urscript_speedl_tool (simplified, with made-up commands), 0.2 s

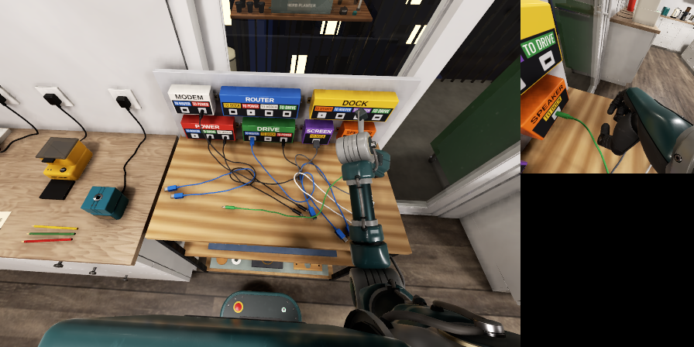R 342 571 406, 5 91 42, 99 1 -15, 10, tips 17 30 107, 17 65 108, 6 44 75, -10 40 66, -21 39 59. Base. Head 3 57. Camera 665, 0 84 54, 100 0 0

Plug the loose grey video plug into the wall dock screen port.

speedl(in_tool([-0.051, 0.006, -0.023, 0.14, -0.01, -0.30]), a=5)
rq_move(242)
set_thumb([0.003, 0.012, -0.008])
set_index([0.001, -0.014, -0.005])
set_middle([0.000, 0.000, -0.006])
set_ring([0.000, 0.000, 0.000])
set_little([0.000, 0.000, 0.000])
set_base([0.000, 0.000, 0.00])
set_head([0.00, 0.00])
